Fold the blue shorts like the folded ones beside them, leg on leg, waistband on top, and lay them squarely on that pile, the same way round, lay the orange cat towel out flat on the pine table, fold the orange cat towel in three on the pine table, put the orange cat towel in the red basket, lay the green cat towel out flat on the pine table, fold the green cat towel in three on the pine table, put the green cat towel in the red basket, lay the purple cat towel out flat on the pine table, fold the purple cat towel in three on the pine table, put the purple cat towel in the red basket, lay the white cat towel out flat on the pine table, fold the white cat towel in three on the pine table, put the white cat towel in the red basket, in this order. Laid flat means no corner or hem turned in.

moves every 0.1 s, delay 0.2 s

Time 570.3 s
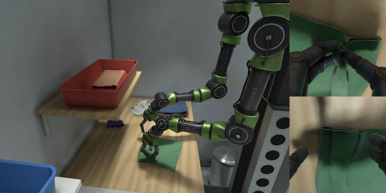C526 R511691511506600500600494492086t500448646i512551647m488552647e609621524 L508697461499600500401499510002t500512645i512494646m488493646e600622418

L505492498501501506500
L505495498501501505500
L503497499
L502499499500500502500
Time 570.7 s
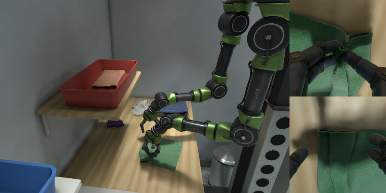C526 R511691511506600500600494492086t500448646i512551647m488552647e609621524 L510693461493600501401493510002t500512645i512494646m488493646e605622416

hold
L501499500
hold
hold
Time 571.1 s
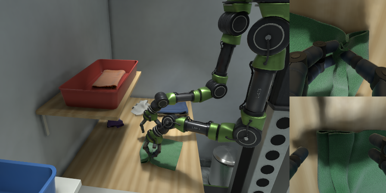C526 R511691511506600500600494492086t500448646i512551647m488552647e609621524 L510692461490599501401490511002t500512645i512494646m488493646e606622415

Lt500472484i500521488m500522489
Lt500485493i500509495m500509495
Lt500501499i500494499m500495499
Lt500506501i500489500m500490501
Lt500507501i500489500m500490500
Lt500506501i500490500m500492500
Lt500503500i500496500m500497500
